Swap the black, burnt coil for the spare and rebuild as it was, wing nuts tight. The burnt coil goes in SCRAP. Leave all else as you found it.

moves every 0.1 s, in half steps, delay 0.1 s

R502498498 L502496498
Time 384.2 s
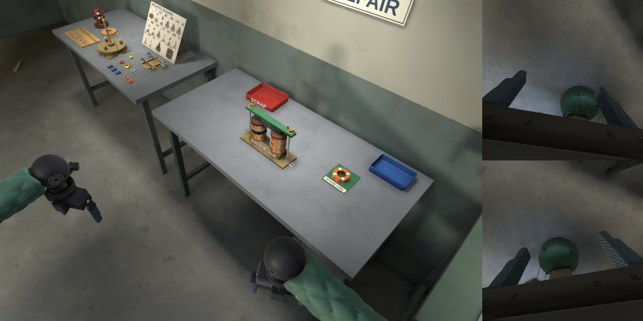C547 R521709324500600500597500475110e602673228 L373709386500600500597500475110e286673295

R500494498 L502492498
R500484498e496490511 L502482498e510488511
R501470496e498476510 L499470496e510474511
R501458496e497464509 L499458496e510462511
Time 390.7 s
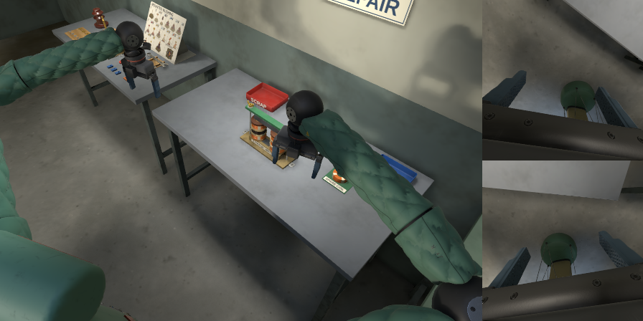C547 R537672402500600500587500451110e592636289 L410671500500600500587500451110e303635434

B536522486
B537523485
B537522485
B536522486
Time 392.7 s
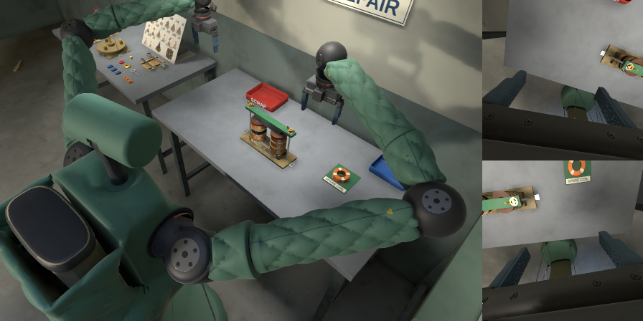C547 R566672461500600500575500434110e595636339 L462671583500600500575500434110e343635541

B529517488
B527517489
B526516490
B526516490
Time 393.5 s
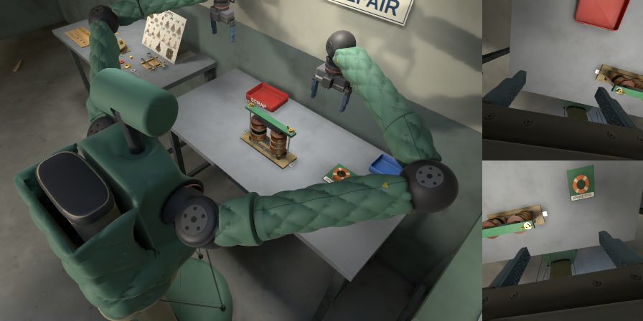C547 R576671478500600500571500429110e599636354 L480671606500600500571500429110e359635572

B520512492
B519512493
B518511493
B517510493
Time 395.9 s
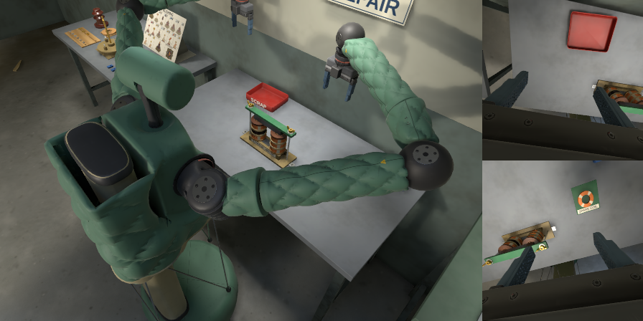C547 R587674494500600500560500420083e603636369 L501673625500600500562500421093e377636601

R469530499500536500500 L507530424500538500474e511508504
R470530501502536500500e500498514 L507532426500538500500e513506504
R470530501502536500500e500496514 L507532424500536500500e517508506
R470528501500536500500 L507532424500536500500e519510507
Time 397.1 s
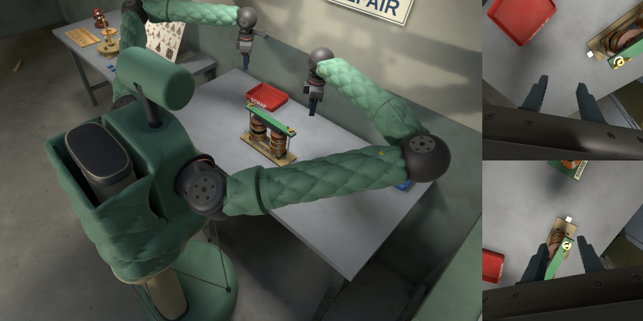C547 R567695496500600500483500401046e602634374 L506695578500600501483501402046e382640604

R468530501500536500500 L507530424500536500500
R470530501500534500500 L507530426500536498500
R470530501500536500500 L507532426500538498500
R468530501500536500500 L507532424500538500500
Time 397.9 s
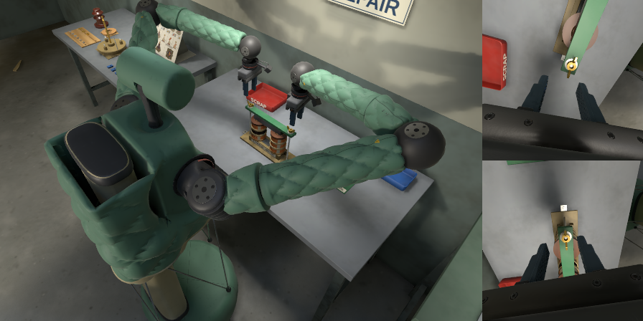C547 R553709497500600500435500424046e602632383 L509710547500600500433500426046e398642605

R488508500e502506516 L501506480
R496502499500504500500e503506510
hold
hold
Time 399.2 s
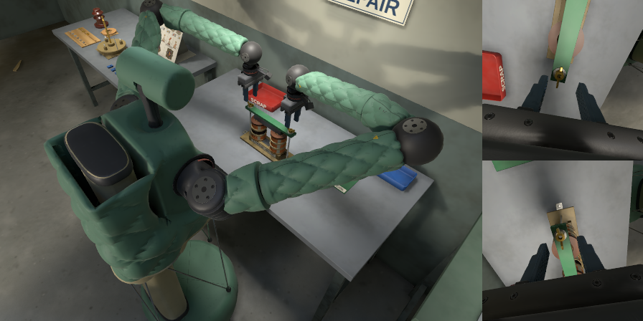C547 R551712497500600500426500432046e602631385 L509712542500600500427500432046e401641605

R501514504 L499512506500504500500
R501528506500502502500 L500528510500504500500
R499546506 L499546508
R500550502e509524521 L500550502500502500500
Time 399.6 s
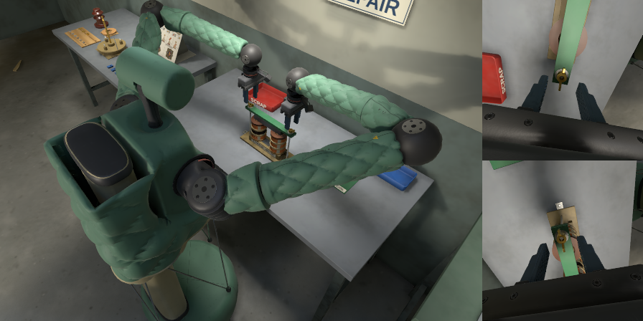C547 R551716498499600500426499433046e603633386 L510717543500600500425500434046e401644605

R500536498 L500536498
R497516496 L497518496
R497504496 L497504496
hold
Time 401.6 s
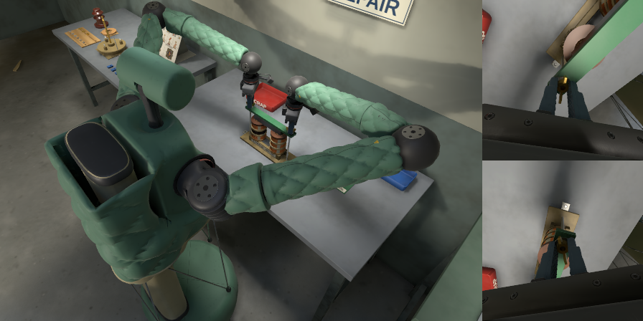C547 R551724499500600500479500402017e605640388 L510724544500600500479500402017e402645606

R497496496500398500500 L500496498500398500500
R497496496500434500500 L498496498500436500500
L498496498500478500500
hold
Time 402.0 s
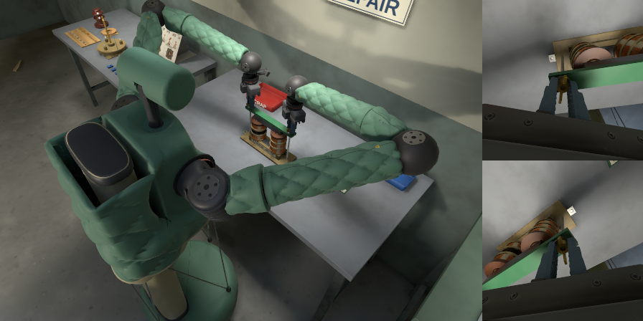C547 R551724499500600500537500407017e606644388 L510724544500600500536500407017e402642605

hold
R497496496500498500529 L500496498500500500529
hold
hold
hold
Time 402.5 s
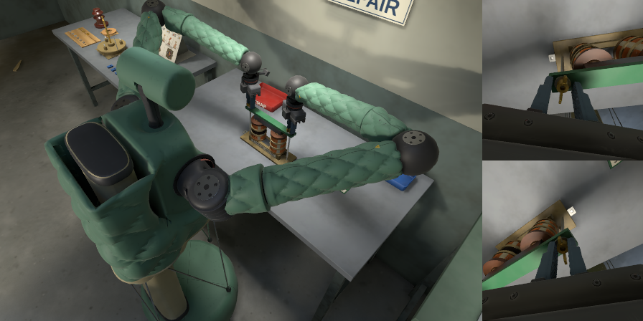C547 R551724499500600500538500407022e607644388 L510724544500600500537500407042e402642605

hold
hold
R497498494500502500500 L502498502500502500500
R485494478500510500500e499496494 L513492518502510500500
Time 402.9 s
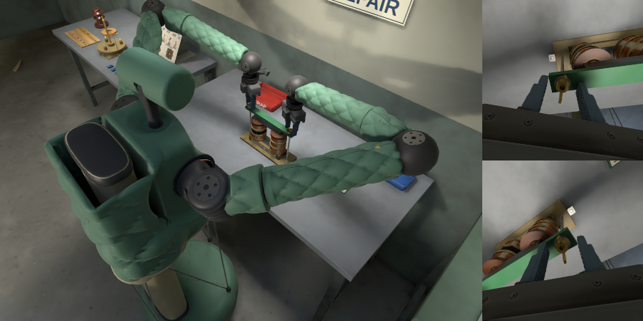C547 R551724499500600500538500407046e606644388 L510724544500600500537500407046e402642605

R472490462500516500500e498490484 L523488533502518500500
R479490457500520500500 L518490538500520500500
R496494458500520500500 L503494536500520500500
R511496466500520500500 L489496532500520500500e481512505
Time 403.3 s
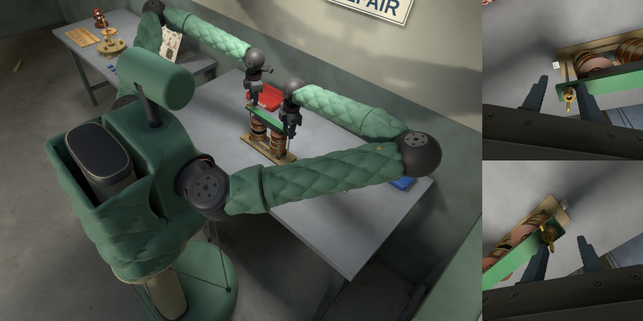C547 R547723492500600500528500404046e606642383 L513723550500600500526500404046e402643605

R522498474500522500500 L475498524500520500500e474510504
R530498487500522500500 L465498511502520500500
R535496501500520500500 L461496498502522500500
R532496513500520500500 L465496483500522500500
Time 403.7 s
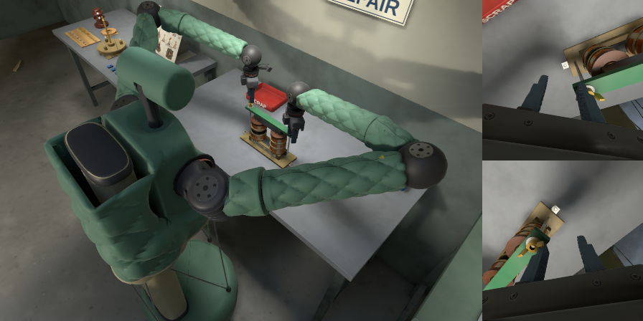C547 R551722487500600500514500401046e606643376 L510722555500600500514500401046e396645606

R522498525500522500500 L477498471500520500500
R505498532500522500500 L495498466500520500500
R489498532500520498500e498488551 L511498464500522500500
R472498527500520498500e496484551 L525498468500522500500e552492498
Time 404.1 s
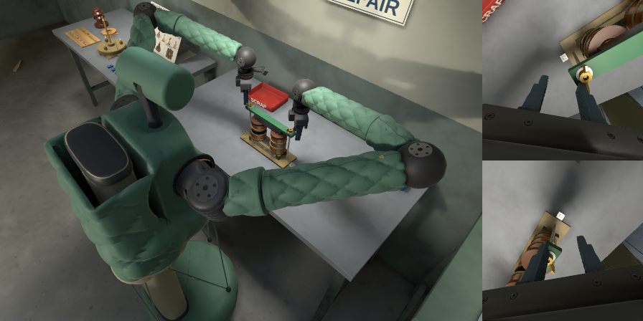C547 R556722492499600500497500400045e606644378 L505722550500600500496500400045e393646606

R458496518500520500500e497488547 L539496476500520500500
R452496505502520500500e497492537 L547496489500520500500
R454496493502520500500e497492523 L545496503500520500500
R462496479500520500500 L533496515500520500500
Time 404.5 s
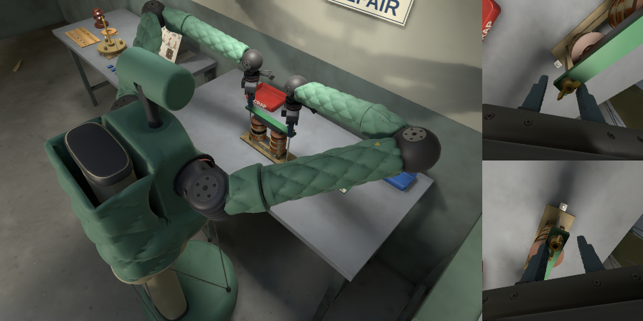C547 R549722496500600500481500402046e605639387 L512722546500600500479500402046e403644605

R475496469500520500500 L520496525500520498500
R493496465500520502500 L504496530500520498500
R509498464500520502500 L489496532500520500500
R524498472500520500500 L473498524500520500500
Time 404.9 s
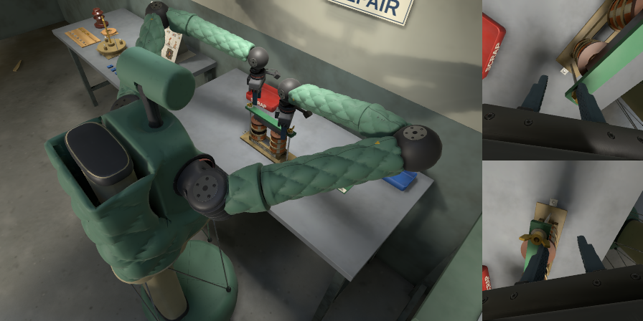C547 R544722492500600500468500405046e604638384 L517722550500600500466500406046e405645606

R532498483500522500500 L466498513500520500500
R534498499500522500500e500504490 L464498499502520500500e476506502
R530498514500522500500 L469498484502520500500
R516496528500520500500 L481496470500520500500
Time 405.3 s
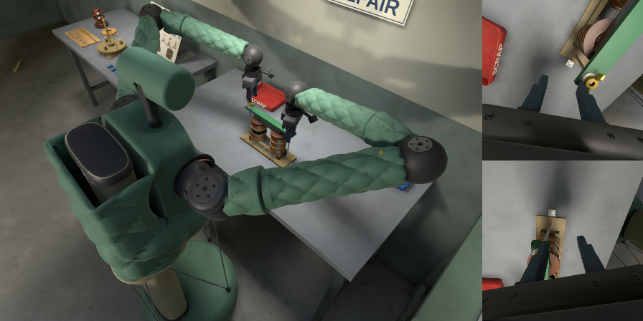C547 R550722488499600501452500412046e605639377 L511722554500600500451500413046e397648607

R503496536500520500500 L494498462500522500500
R488496538500520498500 L510498458500522500500
R473498534500522498500 L526498458500520500500
R461498524500520500500e494486554 L538496470500520500500e562494495
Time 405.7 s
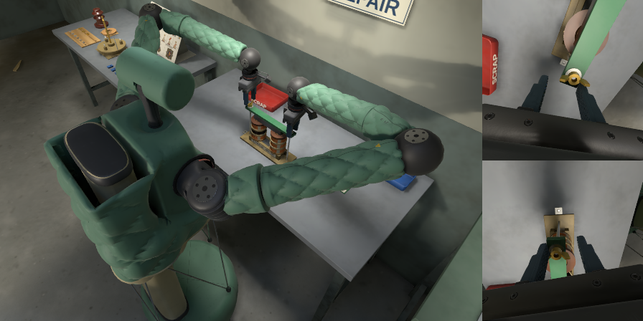C547 R551722495500600500439500421046e604638384 L510722547500600500438500422045e400647606

R455496513502520500500 L542496482500520500500e556498496
R459496496502520500500 L538496496500520500500e544504497
R465496481500520500500 L530496514500520500500e528510500
R479496469500520500500 L516496526500520500500e510514502
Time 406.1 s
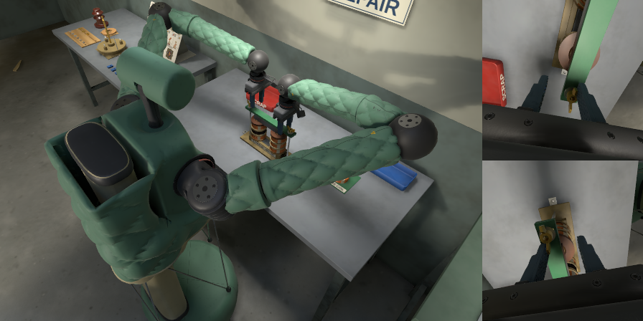C547 R543722498500600500427500431047e603633392 L518722544500600500427500432047e410646605

R497498464500520500500 L503496532500520498500e491516505
R513498464500520502500 L487496532500522498500e475516508
R522496470500520502500 L476496526500520500500
R530496483500522500500 L468498513500520500500
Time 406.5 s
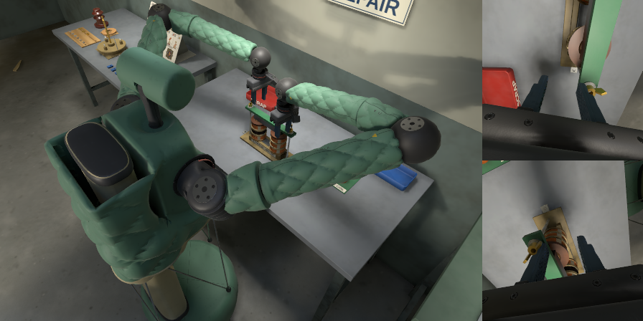C547 R542722492500600500418500443046e602633386 L519722550500600500417500445046e407648606

R532498499500522498500 L467498497502520500500
R527498518498520500500 L473498480502520500500
R519498532498520500500 L479498467500520500500
R506498542500522498500 L491498455500522500500
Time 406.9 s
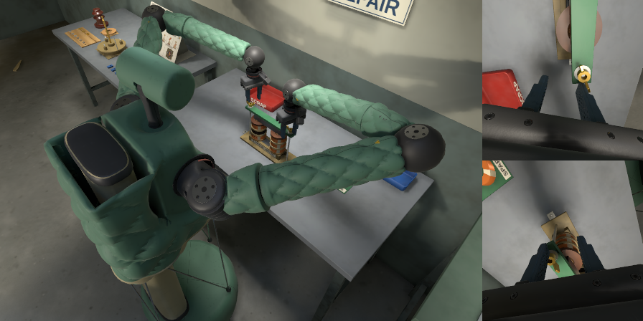C547 R548722491499600500410500457045e603634382 L513722551500600500409501458045e401649607

R490498544502520498500e495488557 L507498450500522500500e544492493
R477496538502520500500e491486558 L519498455498520502500
R468496529502520500500 L529496465498520500500
R463496512500520500500 L534496483500520500500
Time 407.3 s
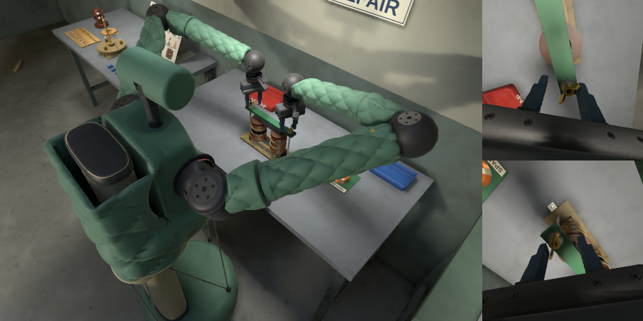C547 R547722500500600500404500472046e601631392 L514722542500600500404500473046e407648606

R463496496500520500500 L532496499500520500500
R470496478500520500500 L527496516500520498500
R481496467500520500500 L518496528500520498500
R494498460500520502500 L503496534500520500500
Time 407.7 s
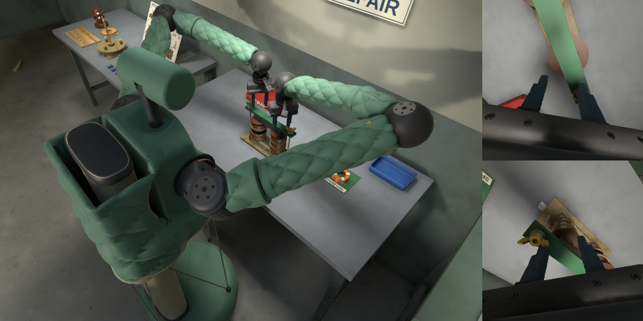C547 R540722501500600500401500487046e600628397 L520722541500600500401500488046e413648606

R508498462500520502500 L489496534502520500500
R522498472500522500500e503504469 L477498524502520500500e473510506
R530496485500522500500 L467498511500522500500e472508504
R533496505500520500500 L464496491500522500500e482508503
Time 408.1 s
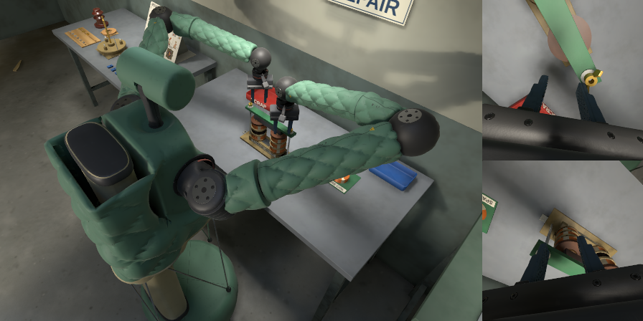C547 R542722494500600500400500503046e600628389 L519722548500600500400500503046e408650607

R532498522500520500500 L466496477500520500500e490504501
R523498535500520498500 L474498463500520500500
R513498543500520498500 L485498456500520500500
R499498545500520500500 L499498452500520502500
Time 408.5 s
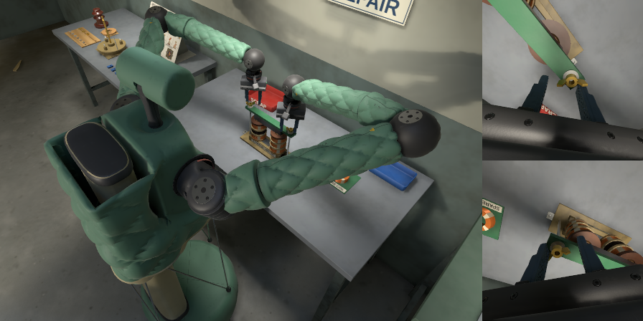C547 R548721497499600500401499516045e600627389 L513721545500600500402500517045e404651607

R489498536500520500500 L508496460500520502500
R503496504502512500500 L496496488500512500500
R518496473502504500490 L479498519500504498490
R517500463e505510469 L480500527
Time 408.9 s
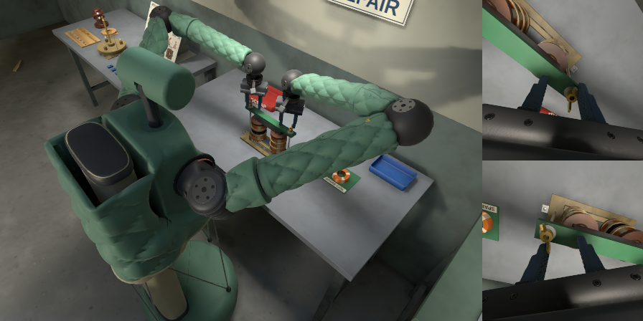C547 R549722505500600500405500531046e599626396 L512722538500600500405500532046e408650607

R505504469 L490502526
R501504482 L496504517
hold
hold
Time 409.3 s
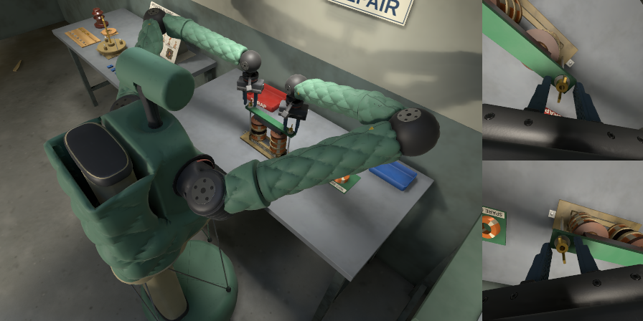C547 R551722499500600501405500531036e600627389 L509722543500600500405500532036e402653608

R500498498500500500464 L500496498500500500464
L499496496
hold
hold
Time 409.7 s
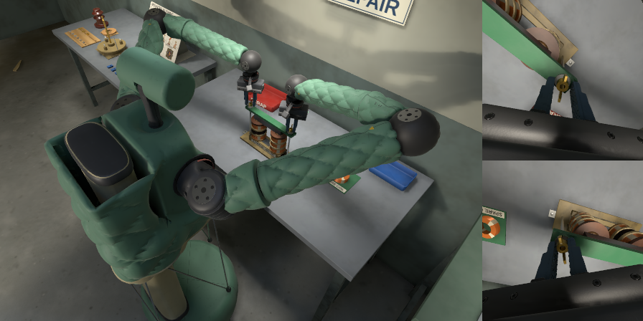C547 R551723499500600500405500531017e600627389 L510722544500600500405500532026e402653608

hold
hold
R499496496500454498500 L499498496500454500500e510490497
R499496496500410498500 L499498496500410500500
R499496496500394500500e517536506 L499496496500394502500e509486495
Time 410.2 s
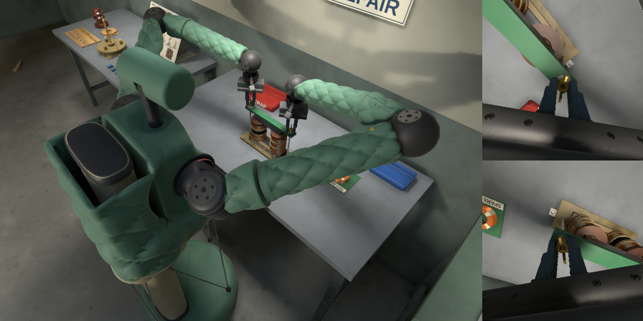C547 R551723499500600500402500518017e600628389 L510722544500600500402501519017e402652607

R500496498500392500500 L499496496500392502500
R499496496500392500500e513532506 L499496496500392500500e510488497
R499496496500392500500 L499496496500392500500
R499496496500394500500e511530504 L499496496500394500500e509486495
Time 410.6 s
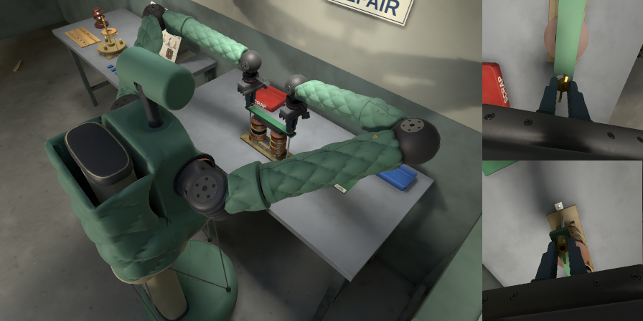C547 R551723499500600500425500434017e603635388 L509722544500600500425500434017e402648607

R499496496500400500500 L502496498500400500500
R500496498500438500500 L500494498500438500500
R500494498498476500500 L500492498500476500500
R500492498 L500492498
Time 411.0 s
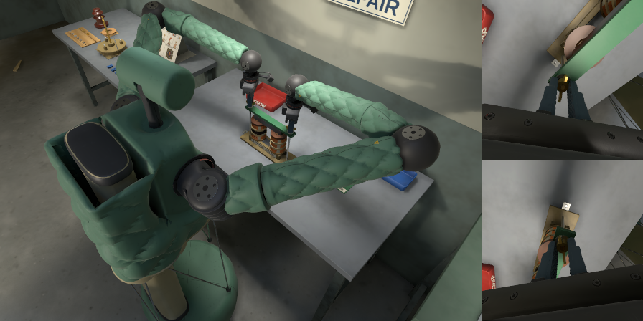C547 R551722499500600500474500404017e605640388 L509722544500600500473500404017e402645606

R498492498 L500492498
hold
hold
hold
R499482496 L500482498
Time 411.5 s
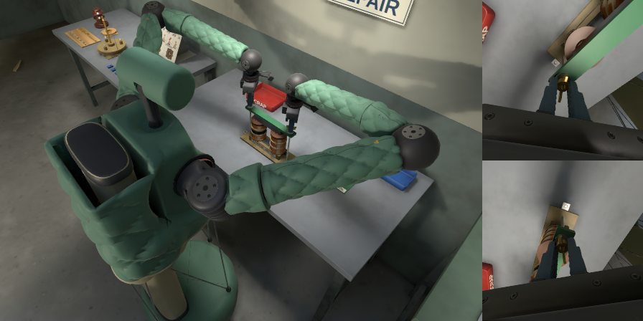C547 R551721499500600500474500403017e605639388 L510721544500600500473500404017e402645606

R500470490 L498468498e498488498
R502476473502504500500 L484466498500504500500
R503494455502508500500e502504459 L468478501500506500500
R508516430500510500500e503518441 L448506504500510500500
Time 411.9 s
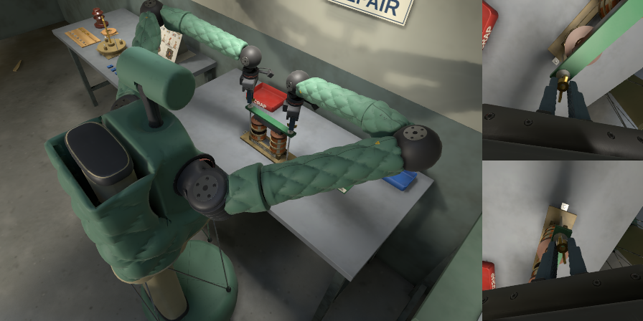C547 R551718496500600500473500404017e604638384 L508717544500600500472500404017e400642605

R511534413498512500500e506532422 L434536508500512500500
R512550407500514500500e505544414 L425558509500514500500
R513558411500514500500e504548419 L427568509500514500500
R512568417498512500500e503552429 L432580508500512500500
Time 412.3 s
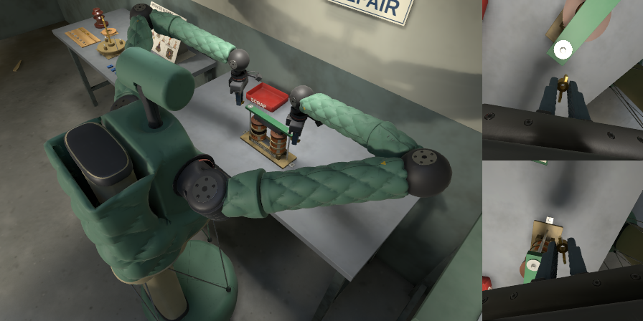C547 R554725479500600501465501407017e605643367 L495723546500600500464500407017e386649606

R509578426498510500500e503556439 L441586509500510500500
R507588438500508500500e503556451 L451592507500510502500
R506596448500508500500e503552467 L460598504502508502500
R504602461500506500500 L474602502502504500500
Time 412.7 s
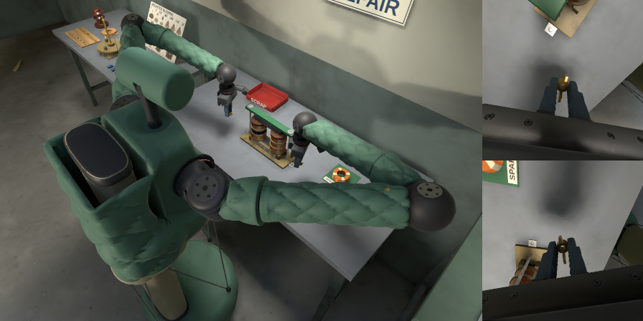C547 R556742463500600500457500410017e605655352 L482742548500600499456499410017e375660608

R502600475500504500500 L484598500500502500500e511546508
R500590486 L490588500e518536509
R499570492 L496568501e523530507
R497544496 L498544498e519520505
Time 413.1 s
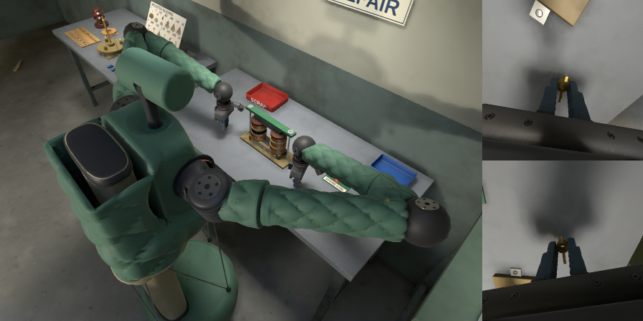C547 R557764457499600500454499411017e607665350 L478764548499600500454499411017e375670609

R497528496500500498529 L498526498500500498529e512512502
R500508498 L500506498e510506500
R500500500 L498500498
hold
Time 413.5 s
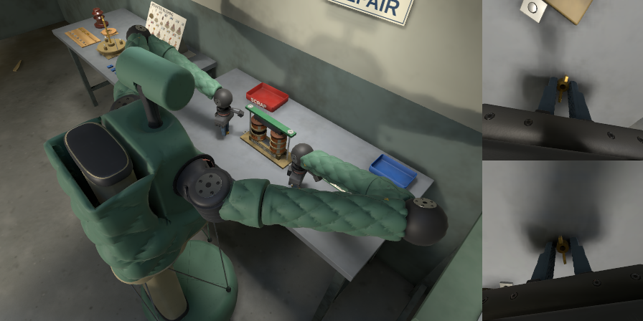C547 R557771457500600500454500411035e607668352 L478771548500600500454500411029e377673610

hold
hold
hold
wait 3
R500486498
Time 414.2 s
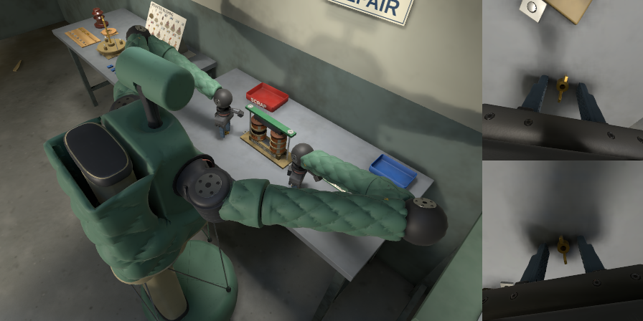C547 R557771457500600500454500411046e607669352 L478771548500600500454500411046e377673610

R500468498
R498440500
R496416503e494464485
R495404507500502500500e491456495
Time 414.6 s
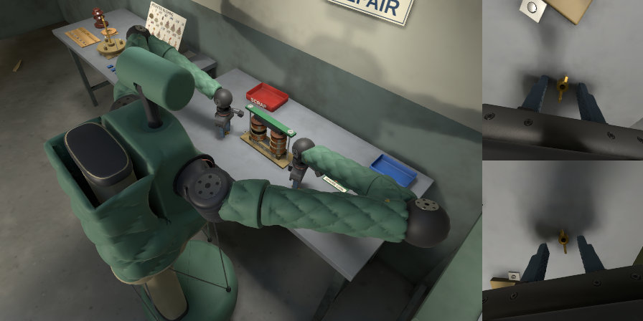C547 R557764457500600500454500411046e607666350 L478771548500600500454500411046e377673610

R492398515500504500500e493452505
R488398526500504500500e495452523
R483404537500506500500e499450536
R479412550500508500500e502448556
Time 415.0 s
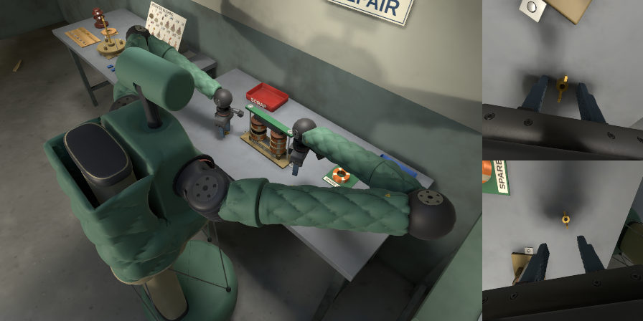C547 R555740462500600500452500412046e605656349 L478771548500600500454500411046e377673610

R473420561500510500514e503446574
R468432572500510500500e503448589
R465442578500512500500e501452599
R460452585500514500500e499456611
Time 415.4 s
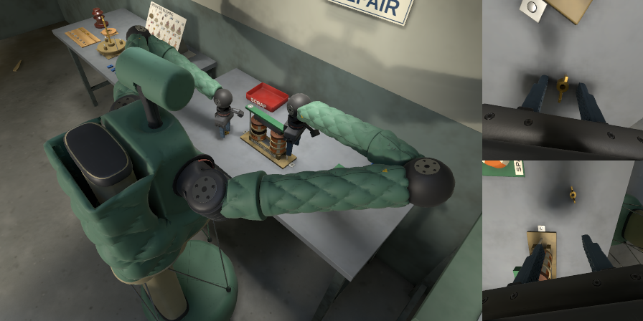C547 R549724476500600500445500416060e604643363 L478771548500600500454500411046e377673610

R461464587500514502500e495464612
R461474591502514502500e491470615
R461478593502514500500e487476615
R459480591502516500500e483480614
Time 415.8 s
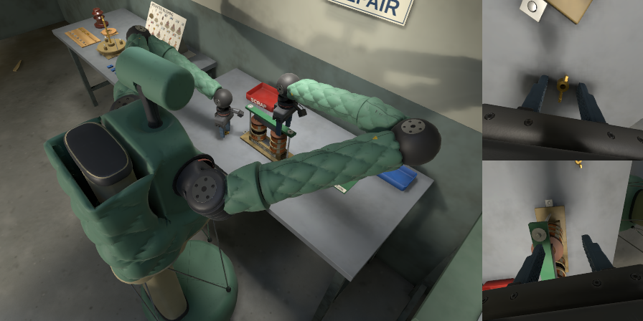C547 R541717496500600500436500423060e603634387 L478771548500600500454500411046e377673610

R461484589502516500500e480484608
R466492582502512500500e481492600
R470508569500510500500e483504590
R479538548500508500500e493520572
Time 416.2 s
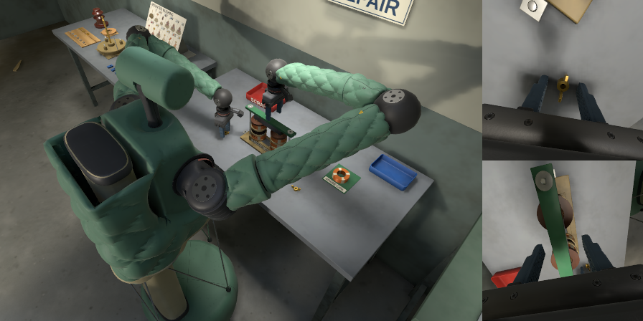C547 R533715514500600500429500429060e598628410 L478771548500600499454500411046e377673610

R488562526502506500500e500534555
R495570509e508540537
R500560498e508538525
R499542496e507530517
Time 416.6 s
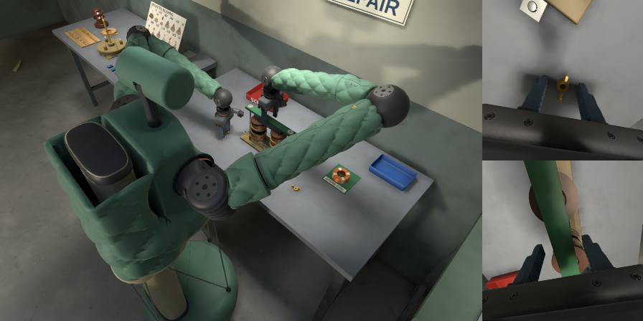C547 R530729521500600500426500433060e597633421 L478771548500600500454500411046e377673610

R497524496e504522514
R499508496e503514510
Re503510506
R502498498
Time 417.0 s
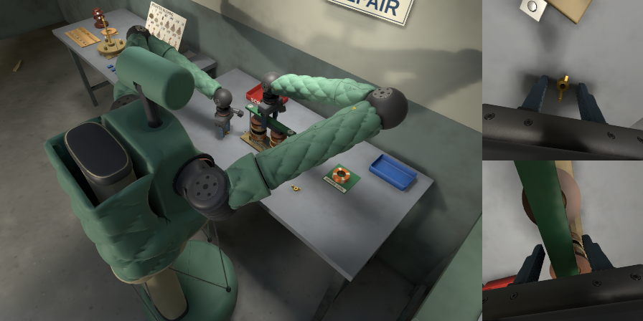C547 R530733521500600500426500432060e598636423 L478771548500600500454500411046e377673610

R500498498500500500460
R500498498500500500460
R499498496500500500460
R499498496500500500460
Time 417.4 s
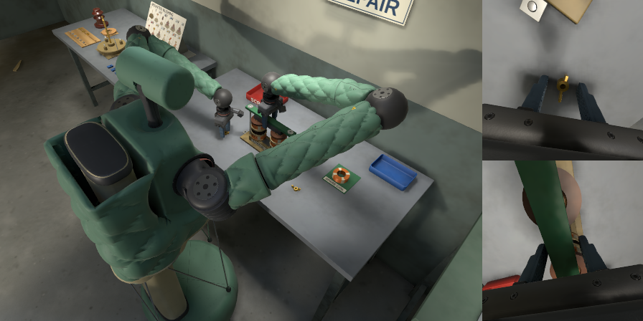C547 R530734521500600500426500432039e598636423 L478771548500600500454500411046e377673610

R500496498500500500468
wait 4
R500486498
R500474498 L500494498
R500458498 L500482498
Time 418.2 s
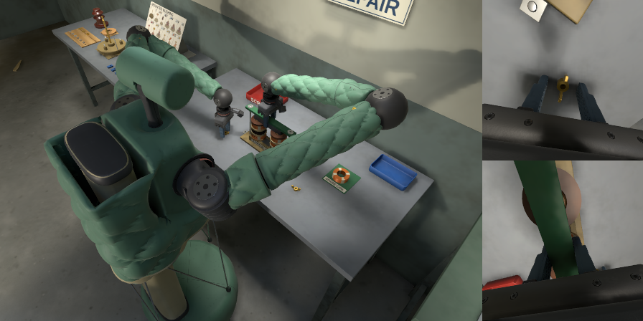C547 R530734521500600500426500432032e598636423 L478771548500600499454500411046e377673610

R499444496502500500500 L499462496
R497436492e494476487 L499434496
R496436486e494476485 L499410496
R490450473e500490484 L501396496
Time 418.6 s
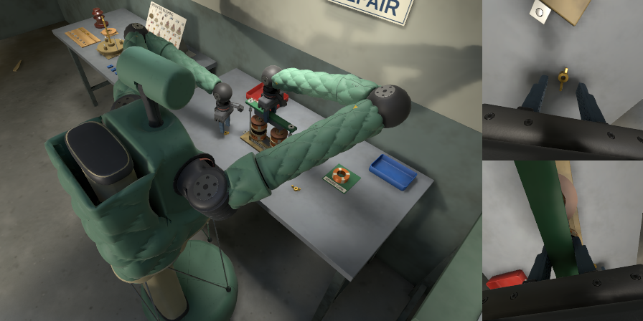C547 R530725521500600500426500432032e597632420 L478761548500600500454500411046e374670609

R485480456e505502481 L507388495500502500500
R478516437e511512478 L519392491500506502500
R474534421e512516474 L532394485500508502500
R473540413e512520474 L551404478500512500500
